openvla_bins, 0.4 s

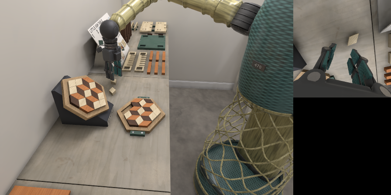R -172 -124 1029, 0 81 58, 63 -45 64, 45. Base. Camera 584, 0 -81 -58

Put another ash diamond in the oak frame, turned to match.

117 122 164 129 112 115 103 128 128 128
